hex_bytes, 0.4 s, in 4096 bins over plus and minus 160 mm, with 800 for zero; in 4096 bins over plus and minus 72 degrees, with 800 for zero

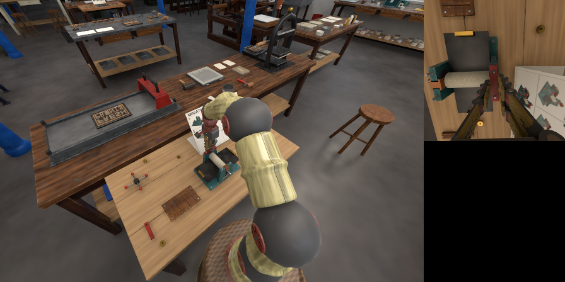R -9 762 614, -1 100 0, -63 0 78, 17. Base. Head -29 48. Camera 906, 0 75 66, 100 0 0

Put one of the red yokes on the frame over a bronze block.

80D810801800800800C90800800800800800
